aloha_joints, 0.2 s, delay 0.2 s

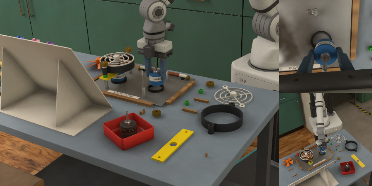R joints 17 22 110 0 48 -30, 525 -141 70, 1 0 -100, -22 97 0, 47. Torso joints 433. Base. Camera 1481 894 699, -58 -68 -44, -74 67 -7
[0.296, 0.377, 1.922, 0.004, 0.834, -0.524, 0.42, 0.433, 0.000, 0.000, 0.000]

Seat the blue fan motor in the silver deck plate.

[0.319, 0.389, 1.931, -0.001, 0.813, -0.545, 0.33, 0.433, 0.000, 0.000, 0.000]
